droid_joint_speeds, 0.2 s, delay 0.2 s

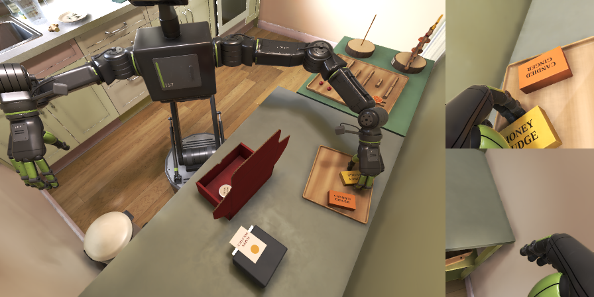R joints 93 61 -54 103 -105 98 -143, 489 -313 1055, 0 0 -100, 100 0 0, 96, tips 15 -12 123, 21 106 124, 4 106 125, -13 107 122, -28 104 102. L joints 96 73 -111 59 117 -44 -30, 525 590 805, 0 1 -100, -100 9 0, 60, tips 15 -9 124, 24 -84 126, 6 -84 126, -10 -40 66, -21 -39 59. Torso joints 298. Base. Camera 851 100 1534, -59 4 -81, 13 99 -4

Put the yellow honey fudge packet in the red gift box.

[0.00, 0.00, 0.00, 0.00, 0.00, 0.00, 0.00, 0.00, 0.000, 0.000, 0.000, 0.000, 0.000, 0.000, 0.000, 0.000, 0.000, 0.000, 0.000, 0.000, 0.000, 0.000, 0.000, -0.01, 0.00, 0.00, -0.01, 0.01, 0.00, -0.01, 0.54, 0.000, -0.015, 0.000, 0.000, 0.019, 0.000, 0.000, 0.023, 0.000, 0.000, 0.000, 0.000, 0.000, 0.000, 0.000, 0.000, 0.000, 0.000, 0.00]
